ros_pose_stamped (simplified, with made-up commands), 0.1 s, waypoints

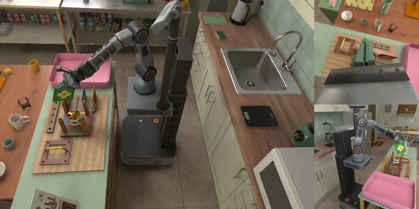R 530 241 359, 80 21 -56, 36 -92 16, 3. Base. Camera 106 1133 1336, -8 -62 -78, -100 4 7
pose: {position: {x: 0.5305, y: 0.2411, z: 0.3585}, orientation: {x: -0.861, y: -0.201, z: -0.466, w: 0.015}}
gripper: {position: 0.0026}
base: {forward: 0.0000, left: 0.0000, turn_left: 0.000}

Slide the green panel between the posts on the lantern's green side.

pose: {position: {x: 0.5293, y: 0.2659, z: 0.3579}, orientation: {x: -0.888, y: -0.147, z: -0.434, w: 0.013}}
gripper: {position: 0.0000}
base: {forward: 0.0004, left: 0.0000, turn_left: 0.001}
